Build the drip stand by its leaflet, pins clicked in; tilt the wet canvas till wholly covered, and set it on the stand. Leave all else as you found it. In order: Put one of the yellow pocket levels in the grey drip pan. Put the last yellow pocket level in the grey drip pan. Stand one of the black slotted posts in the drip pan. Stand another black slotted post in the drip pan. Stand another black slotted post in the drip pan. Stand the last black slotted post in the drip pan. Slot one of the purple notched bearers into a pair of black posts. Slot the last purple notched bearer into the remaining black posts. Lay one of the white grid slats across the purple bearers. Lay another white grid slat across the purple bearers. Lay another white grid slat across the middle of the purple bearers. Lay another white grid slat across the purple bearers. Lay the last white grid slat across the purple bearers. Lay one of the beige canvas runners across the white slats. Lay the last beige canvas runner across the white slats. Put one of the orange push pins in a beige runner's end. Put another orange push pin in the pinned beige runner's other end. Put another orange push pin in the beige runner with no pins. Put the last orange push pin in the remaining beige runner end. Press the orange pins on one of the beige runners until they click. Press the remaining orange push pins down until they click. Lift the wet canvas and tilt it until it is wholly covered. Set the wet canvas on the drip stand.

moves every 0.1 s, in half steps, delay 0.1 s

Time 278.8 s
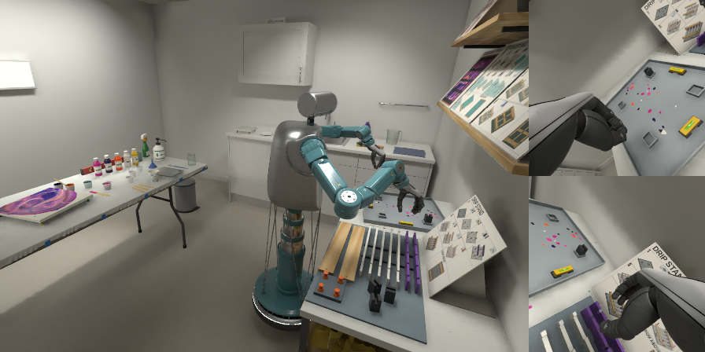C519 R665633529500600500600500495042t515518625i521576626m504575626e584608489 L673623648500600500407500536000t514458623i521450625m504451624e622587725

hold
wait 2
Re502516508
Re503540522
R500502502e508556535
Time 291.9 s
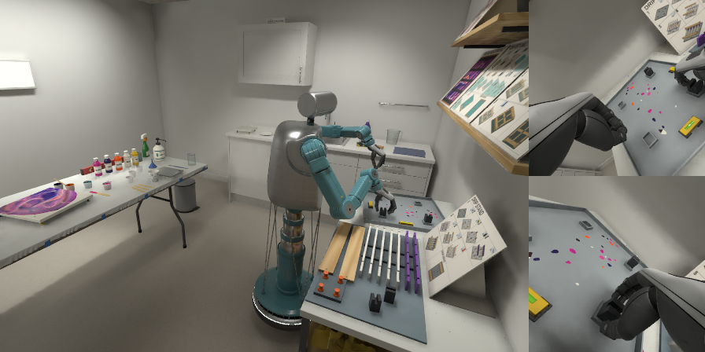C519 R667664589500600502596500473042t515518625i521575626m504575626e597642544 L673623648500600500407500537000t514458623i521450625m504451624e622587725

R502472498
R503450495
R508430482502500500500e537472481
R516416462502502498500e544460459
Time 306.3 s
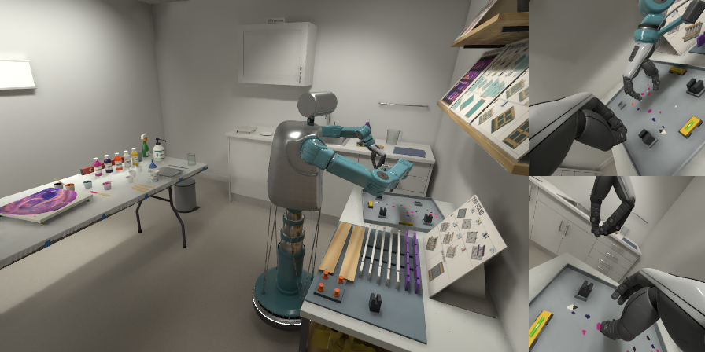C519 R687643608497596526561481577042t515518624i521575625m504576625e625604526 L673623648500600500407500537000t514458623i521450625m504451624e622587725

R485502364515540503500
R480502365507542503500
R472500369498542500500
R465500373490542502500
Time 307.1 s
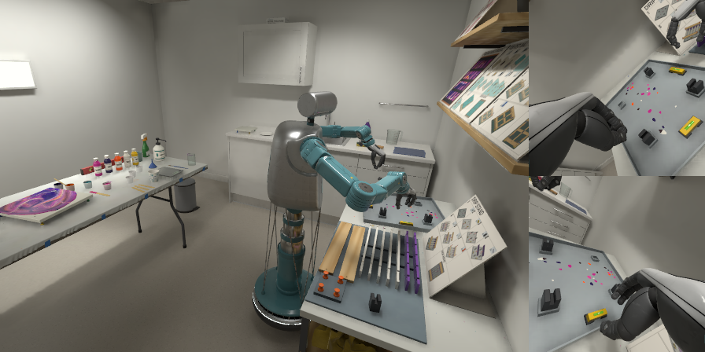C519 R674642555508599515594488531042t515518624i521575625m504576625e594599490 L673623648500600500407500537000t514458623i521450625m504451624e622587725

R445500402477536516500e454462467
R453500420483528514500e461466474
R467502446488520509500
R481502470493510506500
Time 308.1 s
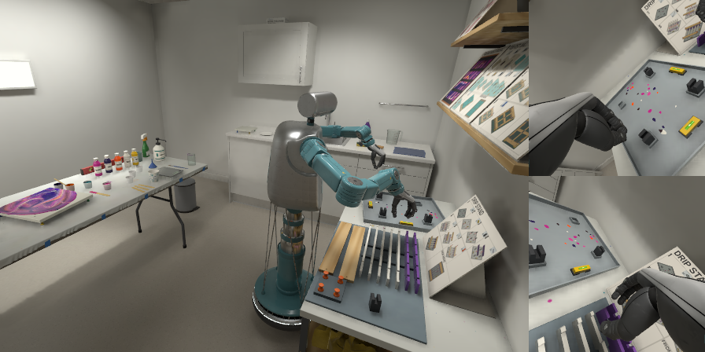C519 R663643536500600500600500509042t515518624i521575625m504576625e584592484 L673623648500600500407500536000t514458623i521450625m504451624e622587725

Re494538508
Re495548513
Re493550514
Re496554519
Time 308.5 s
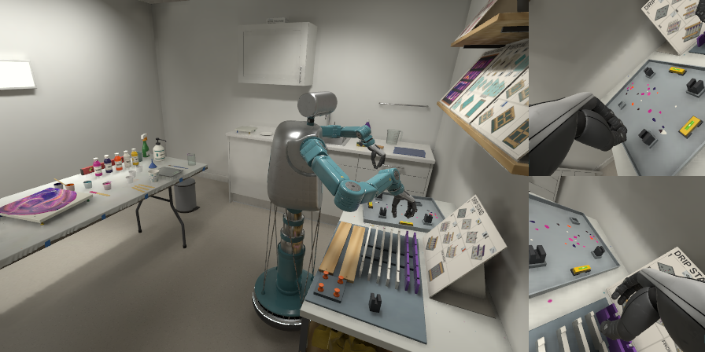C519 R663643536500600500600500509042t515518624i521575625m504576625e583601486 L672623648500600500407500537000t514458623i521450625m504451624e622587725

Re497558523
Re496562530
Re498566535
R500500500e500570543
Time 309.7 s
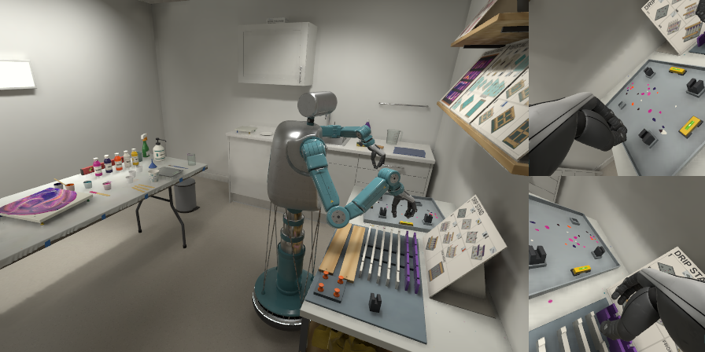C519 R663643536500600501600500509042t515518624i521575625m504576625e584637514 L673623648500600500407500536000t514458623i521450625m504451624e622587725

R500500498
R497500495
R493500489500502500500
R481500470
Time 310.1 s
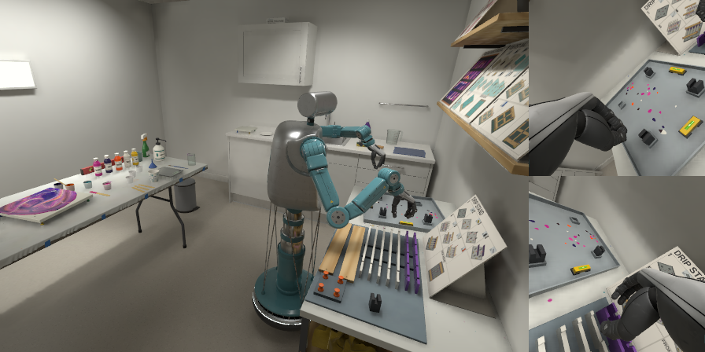C519 R662643535500600500600500509042t515518624i521575625m504576625e583636513 L673623648500600500407500537000t514458623i521450625m504451624e622587725

R467500446500504500500
R451500419500506500500
R439500401500508500500
R434500390500510500500e420492473
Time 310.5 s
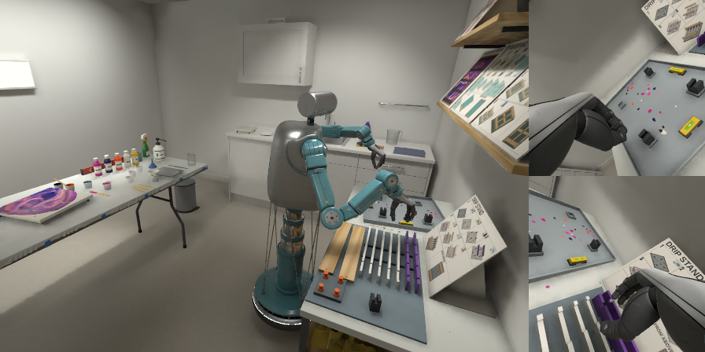C519 R655643522500600500600500505042t515518624i521575625m504576625e570635507 L673623648500600500407500537000t514458623i521450625m504451624e622587725

R431500388500510502500e426494482
R431500386498510502500e432492489
R431500385498510502500e439490491
R431500385498510500500
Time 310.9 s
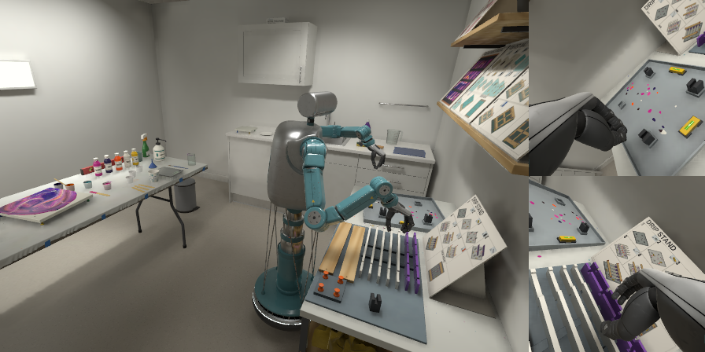C519 R639643496500600501600500498042t515518624i521575625m504576625e556634504 L673623648500600500407500537000t514458623i521450625m504451624e622587725

R431502386500510500500
R431500386500510502500
R431500385498510502500
R429500385498510502500
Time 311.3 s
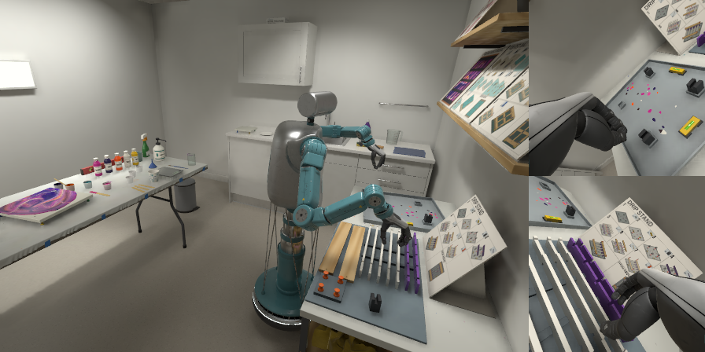C519 R626642475500600501600500492042t515518624i521575625m504576625e548631502 L673623648500600500407500537000t514458623i521450625m504451624e622587725

R429502387498510500500
R431500386498510500500
R431502386498510502500
R434508390498508502500
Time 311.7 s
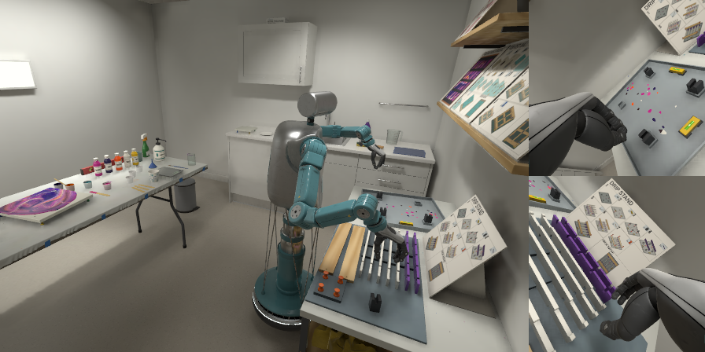C519 R612643451501600501599500485042t515518624i521575625m504576625e545625498 L672623648500600500407500537000t514458623i521450625m504451624e622587725

R440518401498508500500
R453532420498508500500
R465544444498506502500
R480538468
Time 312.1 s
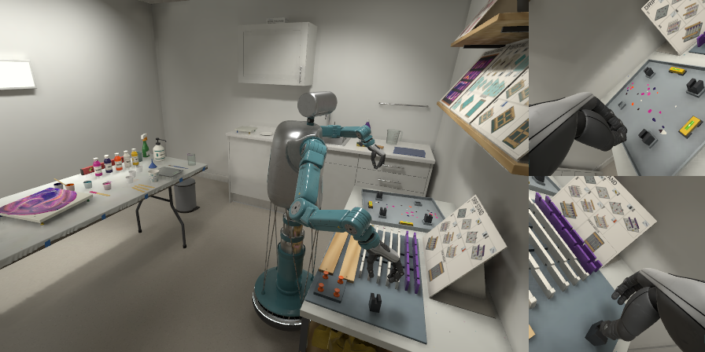C519 R600647432501600501598500480042t515518624i521575625m504576625e545620494 L672623648500600500407500537000t514458623i521450625m504451624e622587725

R493526485
R499512496
hold
hold
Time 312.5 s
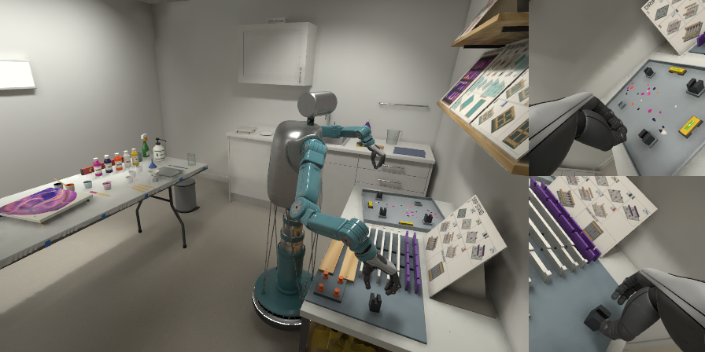C519 R598652429500600500598500479042t515518624i521575625m504576625e546620493 L673623648500600500407500536000t514458623i521450625m504451624e622587725

hold
hold
R500512500
R502526500500502498500
R502538500
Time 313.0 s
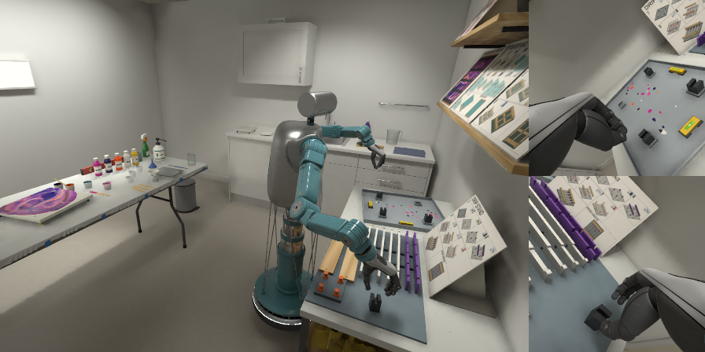C519 R599655429500600500598500478042t515518624i521575625m504576625e546621494 L673623648500600500407500537000t514458623i521450625m504451624e622587725

R500542500
R500540500
R500532500
R500518502
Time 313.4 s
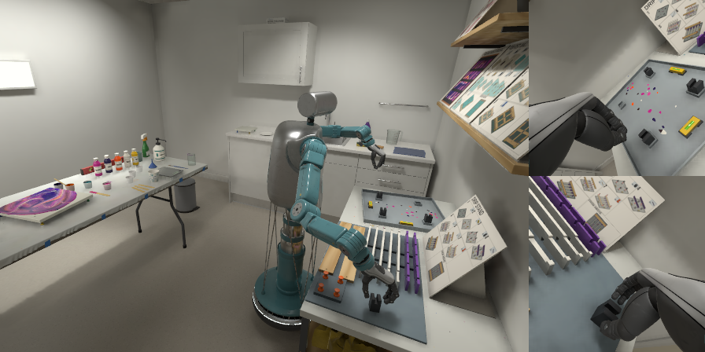C519 R599662429500600500598500478042t515518624i521575625m504576625e546623496 L673623648500600500407500537000t514458623i521450625m504451624e622587725

hold
R500500500
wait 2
Rt500506500i500495500m500495500
hold
Ri500495500m500495500
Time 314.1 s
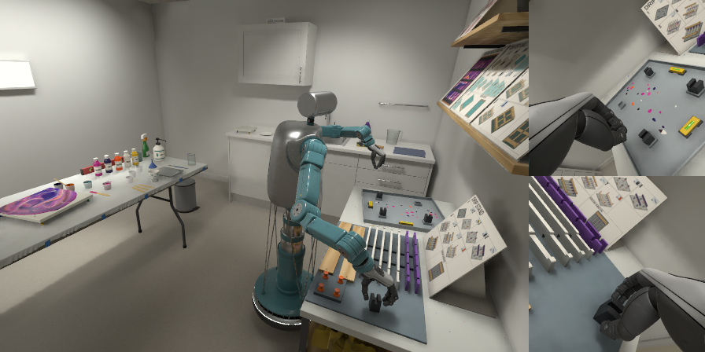C519 R599663429500600500598500478037t515521624i521573625m504573625e546624496 L673623648500600500407500537000t514458623i521450625m504451624e622587725

Rt500504500i500495500m500495500
Rt500504500i500495500m500495500
Ri500495500m500495500
Rt501500500i500499500m500499500
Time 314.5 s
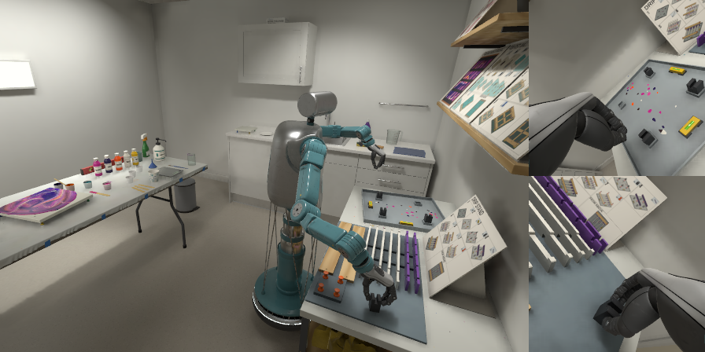C519 R599663429500600500598500478028t515525624i521567626m504568625e546624496 L673623648500600500407500536000t514458623i521450625m504451624e622587725

Rt501505499i500497499m500499499
Rt501511498i499494498m500498499
Rt501514497i499492498m500497499
R500496500m500496499
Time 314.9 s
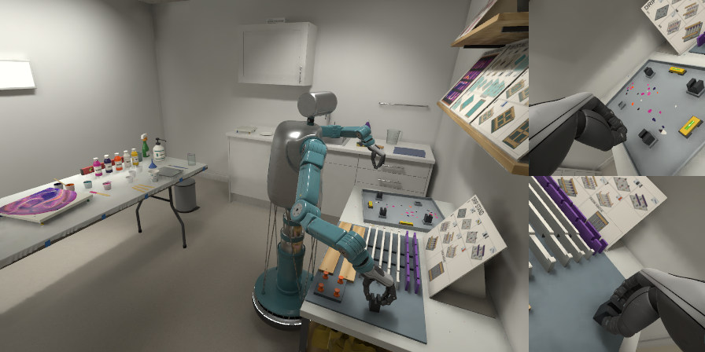C519 R599663429500600500598500478026t515526624i521566625m504567625e546624496 L673623648500600500407500537000t514458623i521450625m504451624e622587725

R500490500t501513497i500491498m500495499
R506472507
R514448517
R527432537m500495498
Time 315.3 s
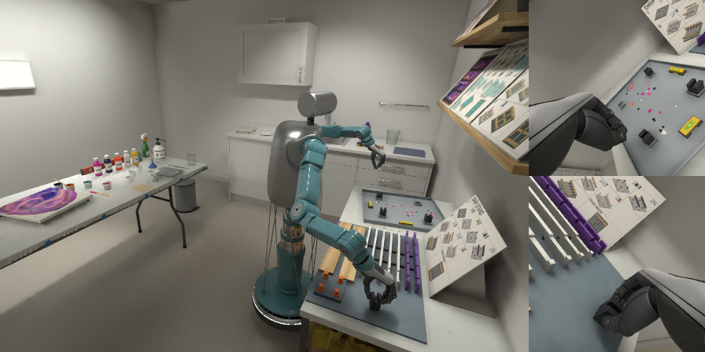C519 R599659430500600500598500478025t515526624i521566626m504567626e546623496 L673623648500600500407500537000t514458623i521450625m504451624e622587725

R542426560
R557440581
R569460595
R575482604502498500500
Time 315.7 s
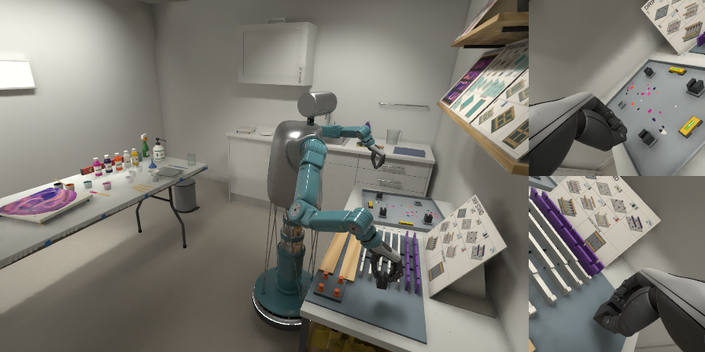C519 R609646444500600499598500478025t515526624i521566625m504566625e545626498 L672623648500600500407500536000t514458623i521450625m504451624e622587725

R577494605
R577500605
R578500607e531524518
R578500607e536522514
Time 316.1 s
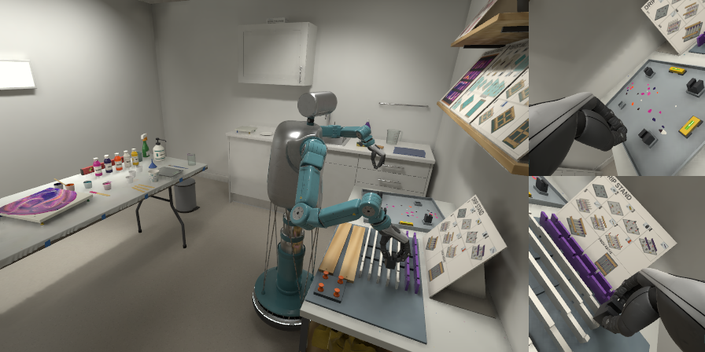C519 R625644466500600500598500479025t515526624i521566625m504566625e549631502 L673623648500600500407500536000t514458623i521450625m504451624e622587724

R577500605500498500500e541516511
R575500606e547512508
R575500606e555512508
R575500606502498498500e562512511
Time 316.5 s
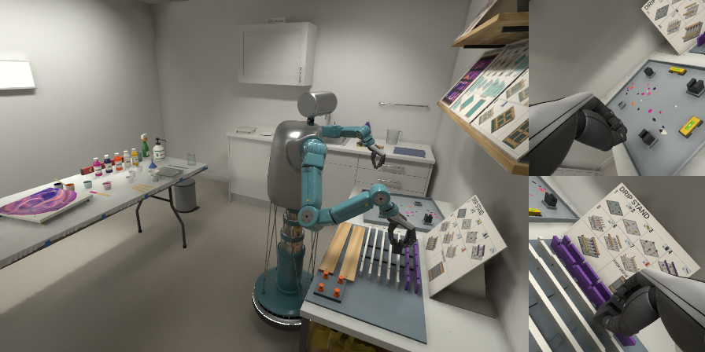C519 R640644488499600499598500479025t515526624i521566625m504566625e559634504 L673623648500600500407500536000t514458623i521450625m504451624e622587724

R577500605e571510517
R577498603t500513497e577508523
R575498606e583508532
R575500606502498500500e585508540
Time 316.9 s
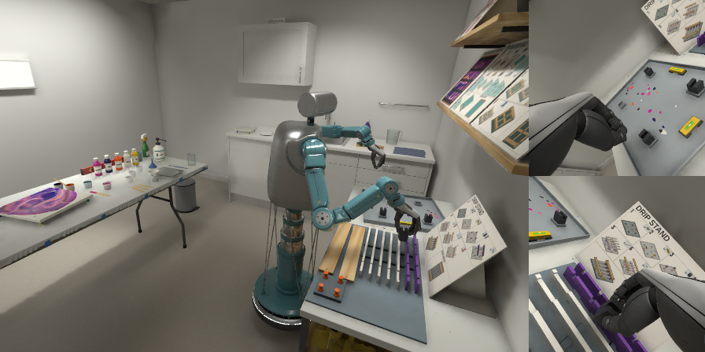C519 R656644510500600499598500480025t515526624i521566625m504566625e575636509 L673623648500600500407500536000t514458623i521450625m504451624e622587724

R577500605e587506550
R577500605
R575502606
R575506606500498498500
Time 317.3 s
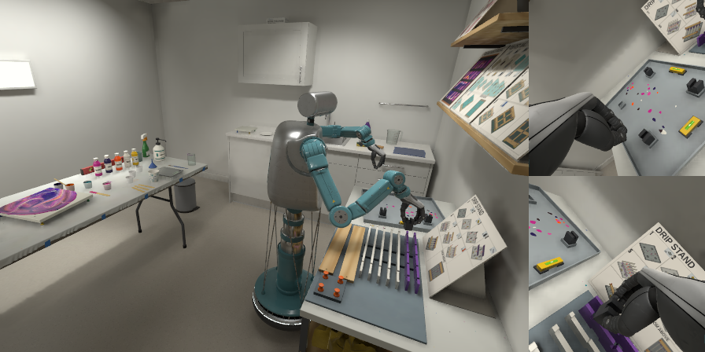C519 R672644532500600500598500481025t515526624i521566625m504566625e593636520 L673623648500600500407500536000t514458623i521450625m504451624e622587724

R575510606
R575516606
R575520606500498500500
R576524608e561466554
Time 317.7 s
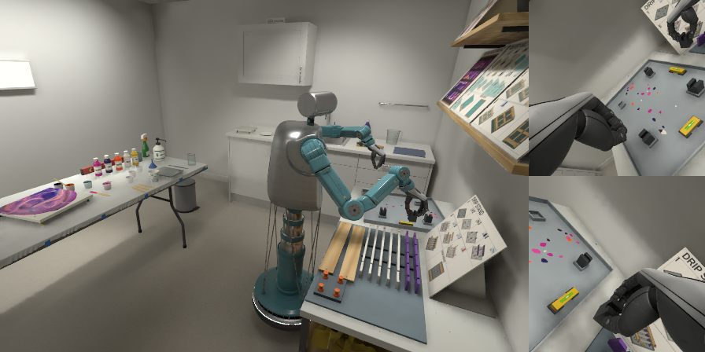C519 R688647554500600500598500481025t515526624i521566625m504567625e607633536 L673623648500600500407500536000t514458623i521450625m504451624e622587724

R576526608e565448534
R576526602e563442541
R574524598e554448568
R563520588503498497500e543454579
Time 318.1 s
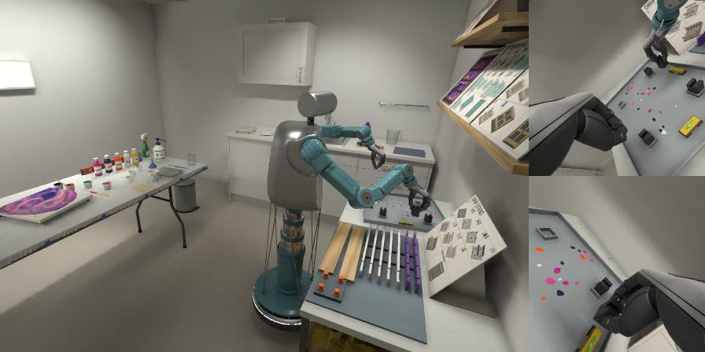C519 R704652576499600499598501482025t515526624i521566625m504567625e621622547 L673623648500600500407500536000t514458623i521450625m504451624e622587724

R551516572e531458571
R536510549e522466550
R521508528e514478527
R509504510e506490509
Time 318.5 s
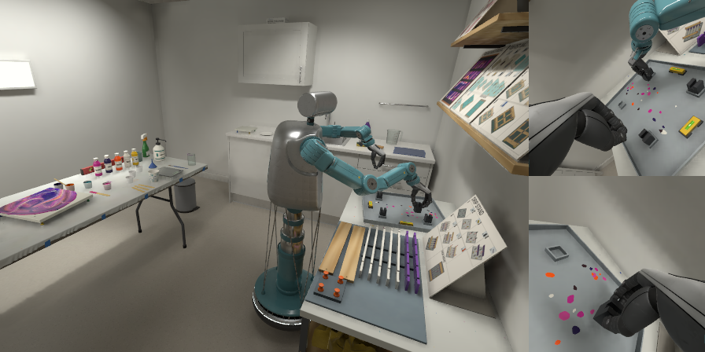C519 R713654589500600500598500483025t515526624i521566625m504567625e626614558 L672623648500600500407500536000t514458623i521450625m504451624e622587724

R503502503e502496500
hold
hold
hold
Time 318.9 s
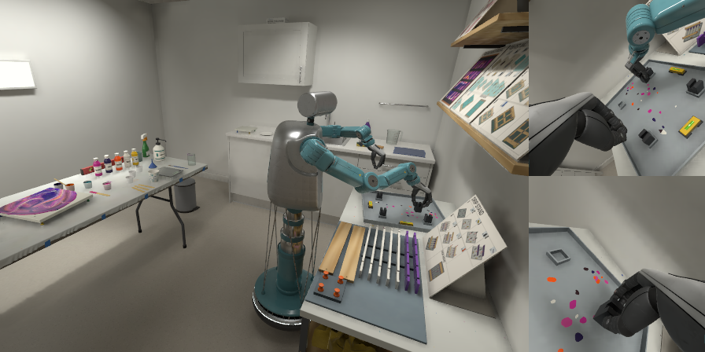C519 R714655590501600500598500483025t515526624i521566625m504567625e626614558 L673623648500600500407500537000t514458623i521450625m504451624e622587725

B500503499
B503511497
B508523494
B512535491
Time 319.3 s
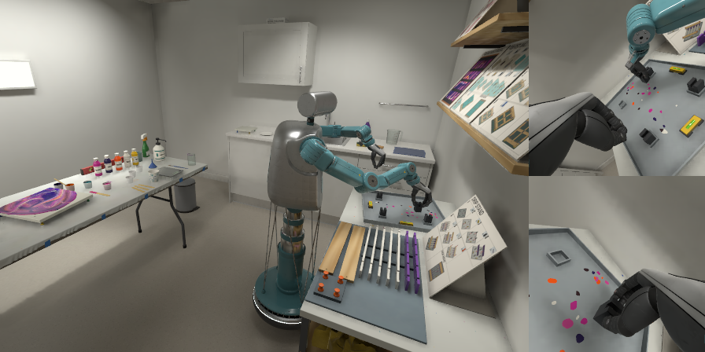C519 R715654593501600501598499482025t515526624i521566625m504567625e627614562 L674622651500600500407500537000t514458623i521450625m504451624e625587729

B516545488
B518553486
B520557484
B521559483
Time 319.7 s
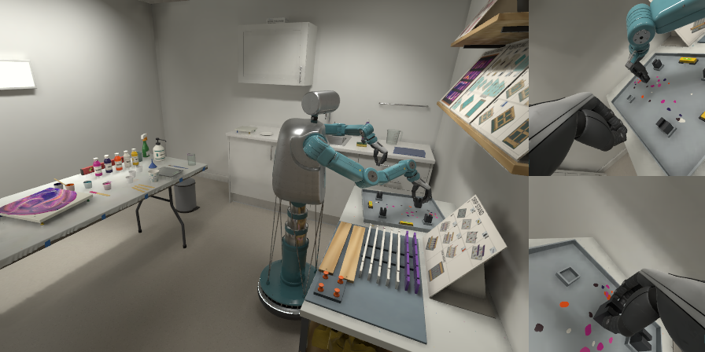C519 R723655608501600500597500478025t515526624i521566625m504567625e634614580 L685623668500600500409500541000t514458623i521450625m504451624e638587747

R500500500 B521558484
B519555485
B517549487
B514541489
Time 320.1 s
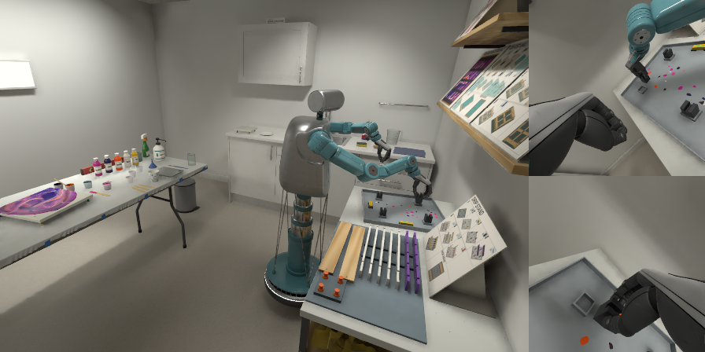C519 R733655624500600500596500473025t515526624i521566625m504567625e642614600 L697623686500600500411500545000t514458623i521450625m504451624e654587766

B511531491
B507520494
hold
hold
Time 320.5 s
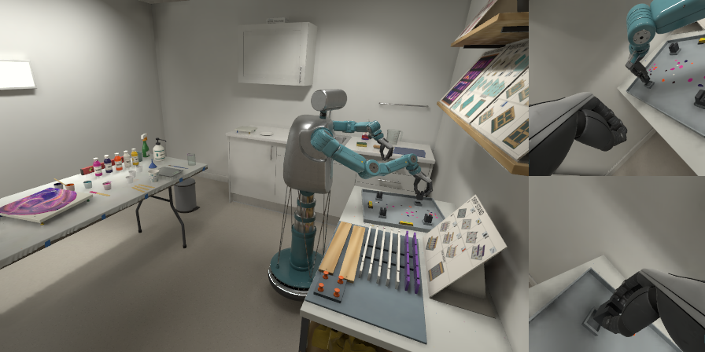C519 R737655630500600500596500471025t515526624i521566625m504567625e646614608 L703623693500600499412500547000t514458623i521450625m504451624e661587774

R497498497500500500500
R500500500
hold
hold
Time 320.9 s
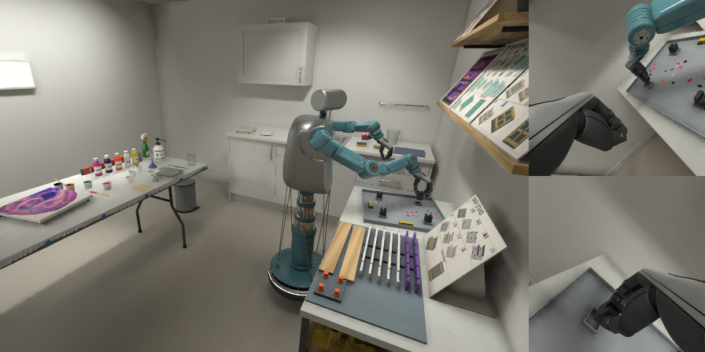C519 R737655629500600500596500472025t515526624i521566625m504567625e646614607 L702623692500600500412500547000t514458623i521450625m504451624e660587773

hold
hold
hold
R500508500
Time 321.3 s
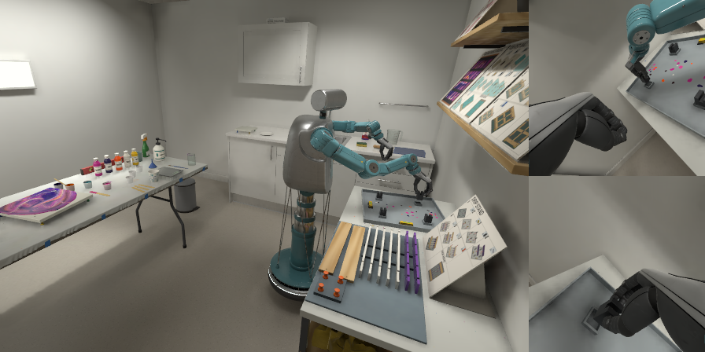C519 R737655629500600500596500472025t515526624i521566625m504567625e646614607 L702623692500600500412500547000t514458623i521450625m504451624e660587773

R500516500
R500522500e501498496
R500520502500498500500e502496491
R500512500
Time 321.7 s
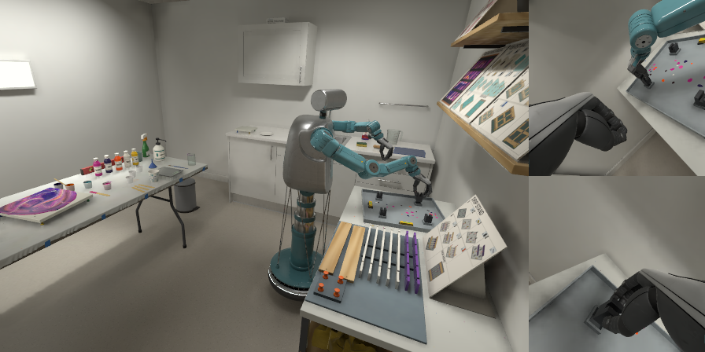C519 R737659629500600500596500472025t515526624i521566625m504567625e646614607 L702623692500600500412500547000t514458623i521450625m504451624e660587773

hold
hold
R500500498
hold
hold
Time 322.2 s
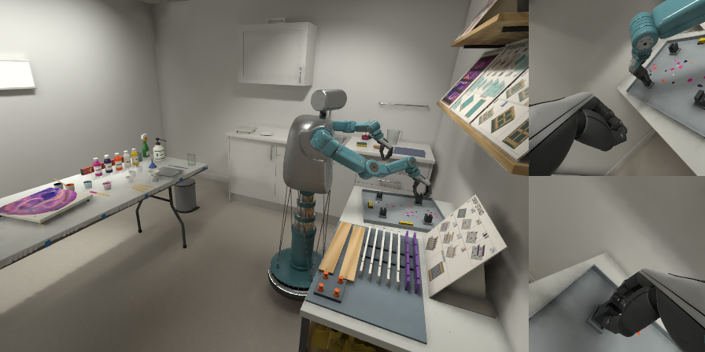C519 R736659629500600500596500472025t515526624i521566625m504567625e646614606 L702623692500600500412500547000t514458623i521450625m504451624e660587773

hold
R500502500502502502500
R500504500
R502504500
R500506500
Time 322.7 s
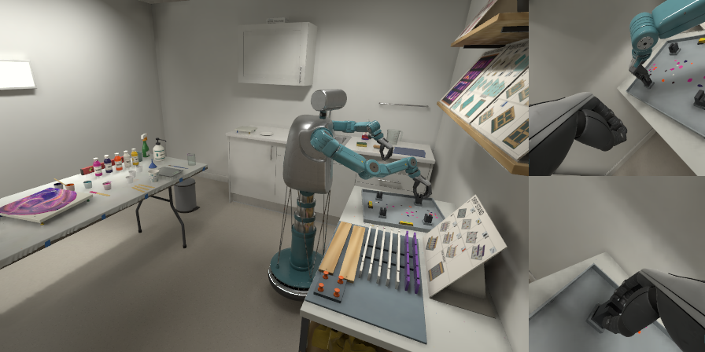C519 R737660629500600501596501471025t515526624i521566625m504567625e646614607 L702623692500600500412500547000t514458623i521450625m504451624e660587773

R500508500
R500512500
R500516500
R500520500
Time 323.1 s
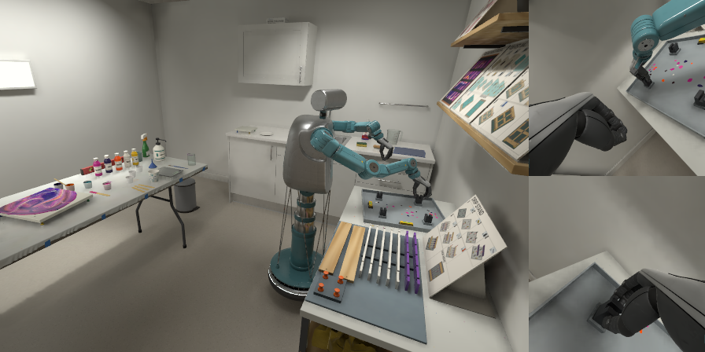C519 R737662629500600501596501471025t515526624i521566625m504567625e645614607 L702623692500600500412500547000t514458623i521450625m504451624e660587773

R500514500
R500506500
hold
hold
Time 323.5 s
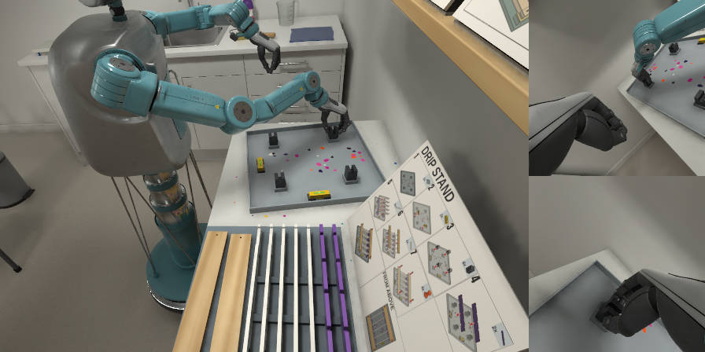C539 R549653496499600501600501506026t515526624i521566625m504567625e471604444 L496612543500600500401500514000t514458623i521450625m504451624e429576605

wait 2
Rt501510497i499494498m500497499
Rt500504500i500498500m500499500
Rt500499500i500501500m500501500
Rt500499500i500501500m500501500
Rt500498500i500502500m500502500
Rt500498500i500502500m500503500
Rt500495500i500506500m500506500
Rt500494500i500507500m500506500
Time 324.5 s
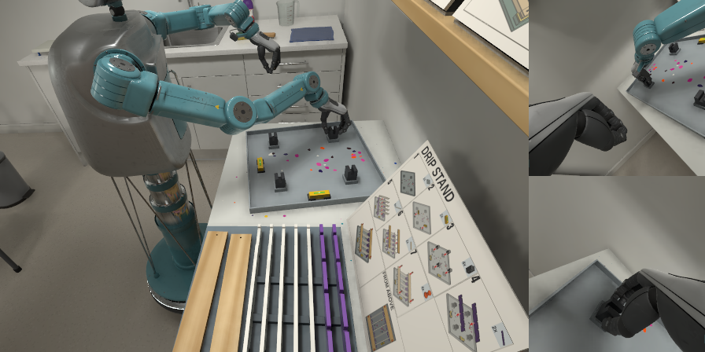C539 R549654495499600501600501506036t514521625i521571626m504572625e471604444 L496612543500600500401500514000t514458623i521450625m504451624e429576605

Rt501496500
hold
hold
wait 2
R500492500
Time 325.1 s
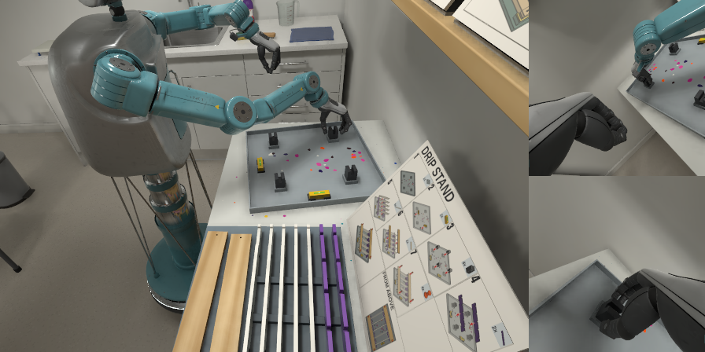C539 R549654495499600501600501506042t515518625i521575626m504575625e471604444 L496612543500600500401500514000t514458623i521450625m504451624e429576605

R500482500
R500470500
R500462500
R500466500
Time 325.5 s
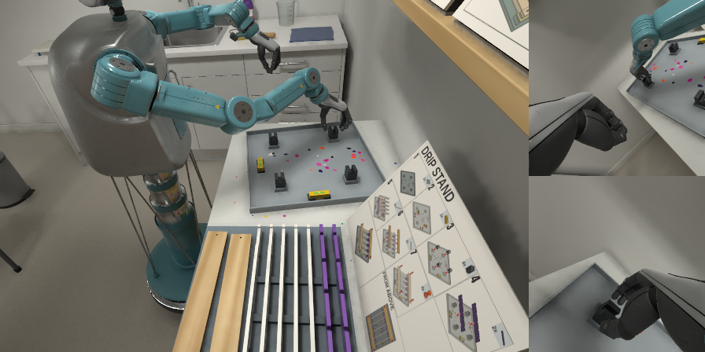C539 R549648496499600501600501506042t515518625i521575626m504575625e472603443 L496612543500600500401500514000t514458623i521450625m504451624e429576605

R500476500
R500488500500500502500
hold
hold
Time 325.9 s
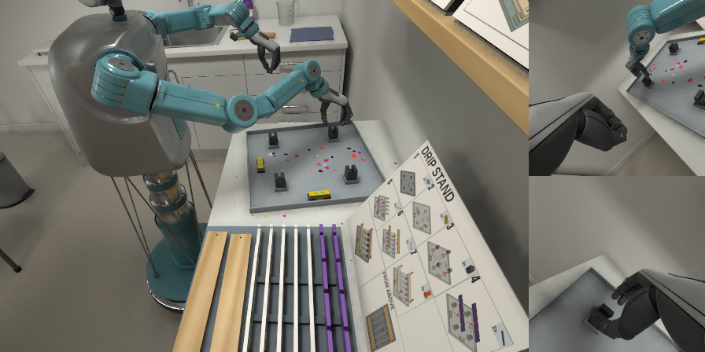C539 R549645496499600501600501506042t515518625i521575626m504575625e472602443 L496612543500600500401500514000t514458623i521450625m504451624e429576605

hold
R499492496t500507500i500493500m500494500
R498480486i500488500m500488500
R496460463504502502500t500507500i500492500
R491442438505502507500t500506500i500494500m500494500
